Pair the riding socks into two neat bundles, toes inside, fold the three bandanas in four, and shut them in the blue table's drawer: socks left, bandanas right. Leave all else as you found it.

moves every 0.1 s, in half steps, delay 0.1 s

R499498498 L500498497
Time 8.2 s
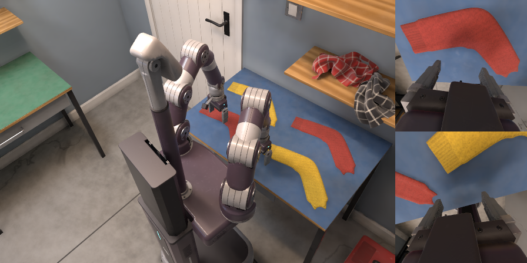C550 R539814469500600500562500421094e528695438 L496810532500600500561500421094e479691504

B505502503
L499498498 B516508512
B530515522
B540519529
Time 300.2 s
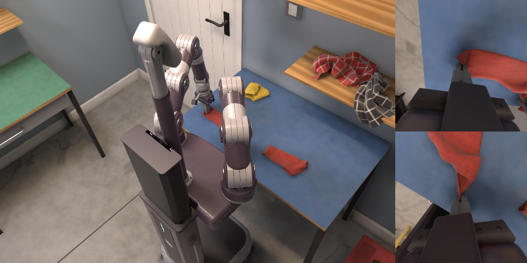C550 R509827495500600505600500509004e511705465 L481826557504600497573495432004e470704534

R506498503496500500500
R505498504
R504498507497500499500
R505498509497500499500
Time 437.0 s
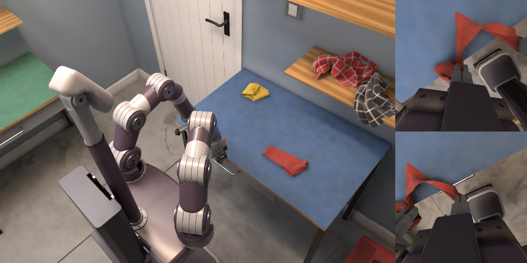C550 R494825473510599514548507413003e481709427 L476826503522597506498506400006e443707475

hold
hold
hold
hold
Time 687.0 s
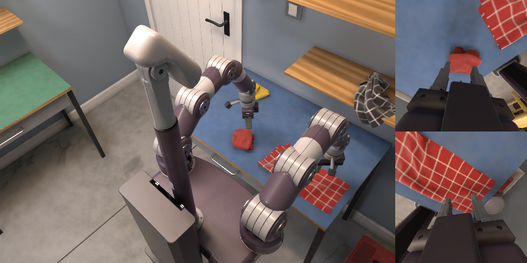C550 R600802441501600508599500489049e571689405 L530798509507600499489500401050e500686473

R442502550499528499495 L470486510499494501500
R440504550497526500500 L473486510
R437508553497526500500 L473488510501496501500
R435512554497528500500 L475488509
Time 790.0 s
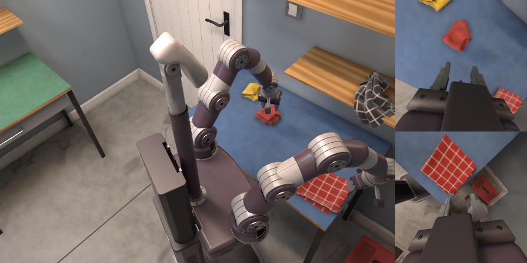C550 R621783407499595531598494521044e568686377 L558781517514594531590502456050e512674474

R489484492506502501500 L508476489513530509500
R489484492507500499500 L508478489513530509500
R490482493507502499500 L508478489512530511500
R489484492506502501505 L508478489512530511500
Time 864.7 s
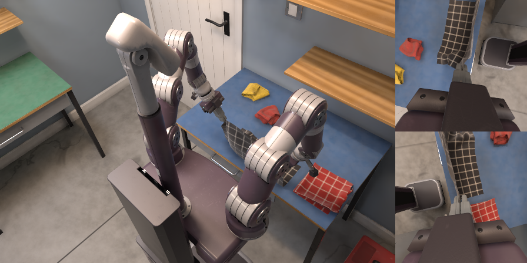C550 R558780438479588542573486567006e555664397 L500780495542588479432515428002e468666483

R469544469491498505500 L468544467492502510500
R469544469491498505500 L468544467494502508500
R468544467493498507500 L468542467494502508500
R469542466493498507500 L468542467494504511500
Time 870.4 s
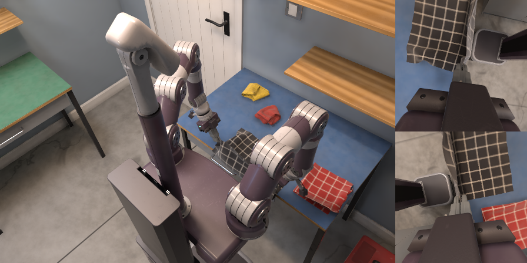C550 R553804432473590534572495570006e562683405 L496804490533591473430504429002e473684492

R539512534505502493500 L538514536507498493500
R538512536506502495500 L538514536506498492500
R535516533507502493500 L537514534506498492500
R534518531505502493500 L532518533506498495500
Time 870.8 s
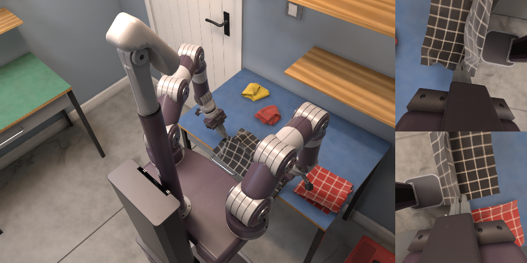C550 R560807440477590537572490569006e563687407 L503807498537590477431510428002e475688493

R533520530503502494500 L531520531506498497500
R531524528 L530524530504498499500
R528528525502502496500 L528530528504498499500
R528532525502502496500 L528532528506498497500
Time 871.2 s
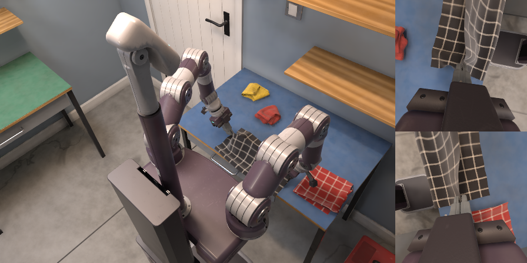C550 R568812447480590539572486568006e566695410 L511813506539590480432513428002e480697495

R530532527502502496500 L528532528
R528530525 L528532528503500500500
R528528525499500496500 L528530525503500503500
R527526524497500497500 L526526525503498503500
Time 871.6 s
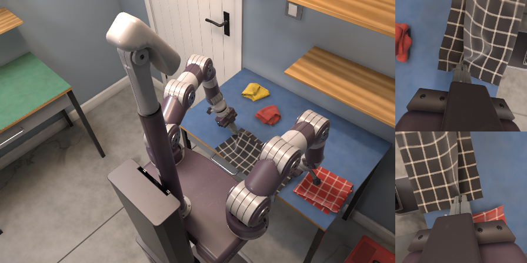C550 R574820454482590540572485567006e568703413 L517820512539590482432515428002e483706496

R522522521496500498500 L523522522501500504500
R516516515496500498500 L518516516501500504500
R512510511497500500500 L512510511503500503500
L505502506
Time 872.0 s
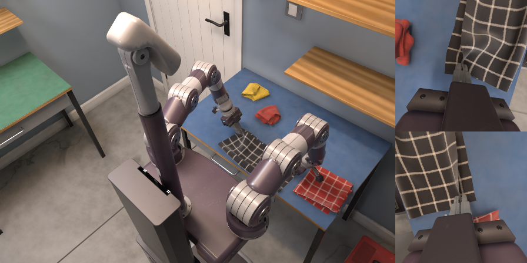C550 R579825458483592536572486568006e569709416 L522825517536592482432513428002e486712496

hold
hold
hold
hold
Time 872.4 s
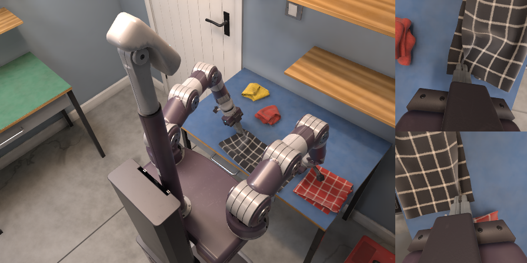C550 R579825459483592536572486568006e569709416 L523825518536592483432513428002e486712496

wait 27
L506498492
R499498499500500500514 L512498486500500500514
R503500500500500500507 L512500489500500500511
R506500503500500500514 L507500499500500500510
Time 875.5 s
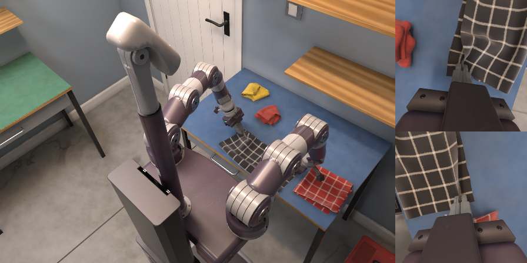C550 R579825459483592536572487568020e569709416 L524825516535592483432513428016e488712495

R508500506 L508500506
R511500509500500500505 L511500512500500500506
R518500516 L518500516
R523498522 L522498521
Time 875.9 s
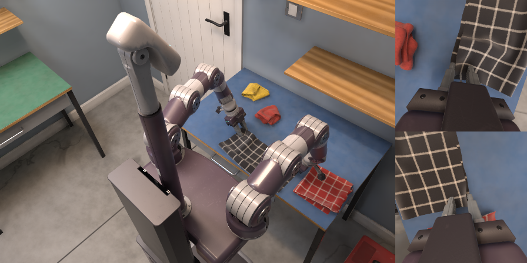C550 R582825461483592536572487568031e570711416 L527826518535592483432513428030e488715495

R524498521 L523498522
R520498517501500499503 L519498521501500499503
R512494508 L509492513
R506486500501500499503 L501486504501500499503
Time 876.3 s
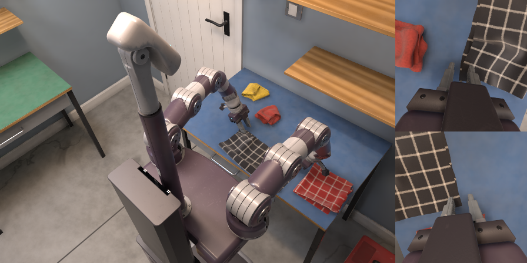C550 R586825465483592536572487568034e571714416 L531826523535592483432513428033e489718495

R503478494 L496478504
R502472493 L493474504500500500503
R502466490 L491466505
R502460490500500500505 L490458507500500500503
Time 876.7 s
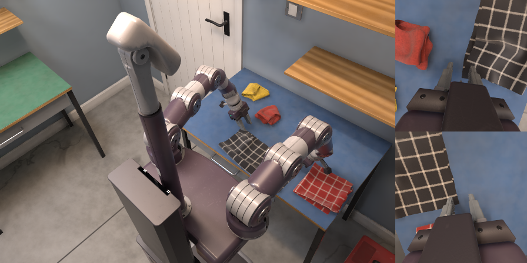C550 R587821465483592536572486568037e571708415 L530821524536592483432513428039e488713496

R502454487 L488452508
R501448486499500501503 L487448509
R499448484 L487448509
R499450484 L488450508500500500503
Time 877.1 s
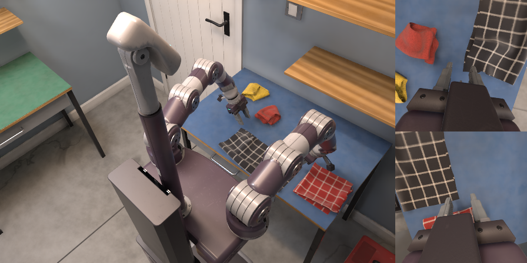C550 R588810462483592536572486568045e571698413 L528811527536592483432514428042e486704496

R501460489 L491460505
R500472492 L493470504
R497486494 L496484501
hold
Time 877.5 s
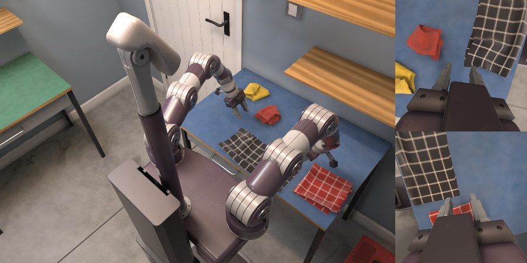C550 R588803460483592536572486568045e570692411 L526803528536592484432514428045e484699495

hold
hold
B500504496
B500514484
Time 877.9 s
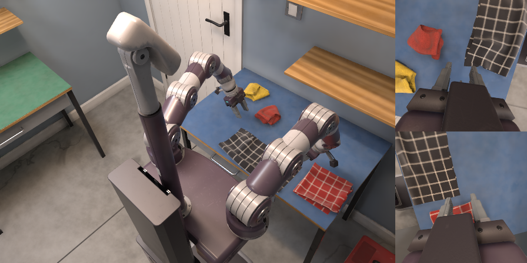C550 R588803460483592536572487568045e570692411 L527803528536592483431514428045e484699496

B500528467
B501541452
B502550441
B503555435
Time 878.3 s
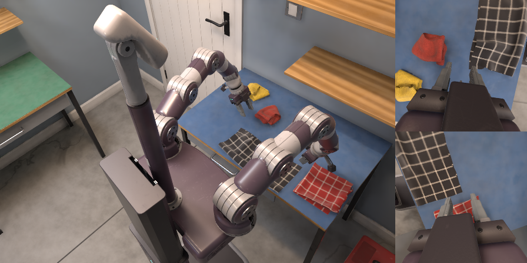C550 R587803456488592538581487558045e562692410 L534803532533592479423514438045e488699505

B503556434
B502551440
B501542450
B501531463
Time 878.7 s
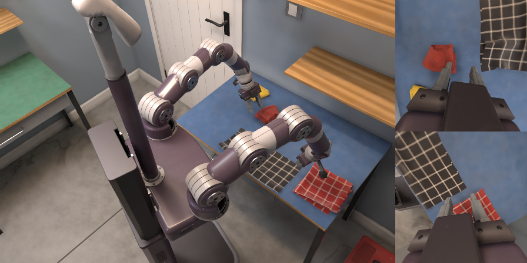C550 R584803452495592539590487542045e551693410 L546803535529592473413513453045e496699517

B500516480
hold
hold
hold
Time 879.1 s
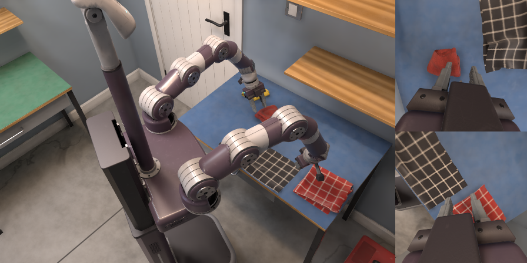C550 R583803449496592540591487539045e549693410 L549803535528592472411513456045e498699518

hold
hold
hold
hold
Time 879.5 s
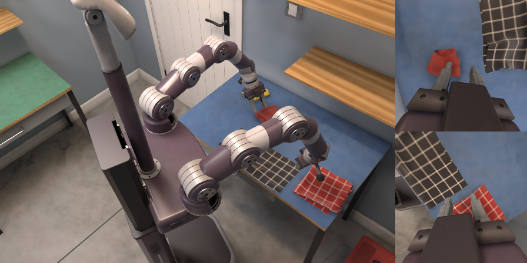C550 R583803450496592539591487539045e549692410 L548803535528592472411514456045e498699518

hold
hold
R501496507501502498500
R504492527503506495500
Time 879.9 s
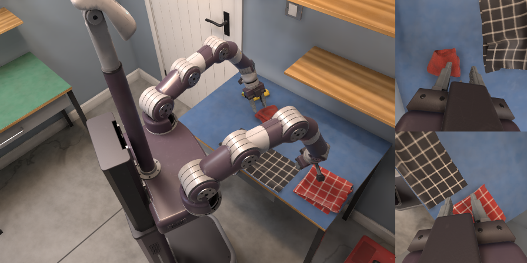C550 R583803450497592540591486538045e549692410 L548803535528592472411514456045e498699518

R506488548506514492500
R508482572508522489500
R509474591509528487500
R504466604512534486500
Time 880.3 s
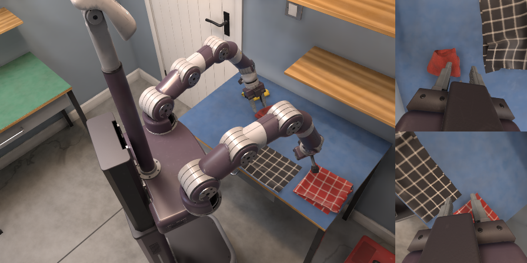C550 R585799465510589544595478523045e544691418 L548803535528592472411514456045e498699518

R493464609511540488500
R476464607509546491500
R456464601510548494500
R433470589507552499500
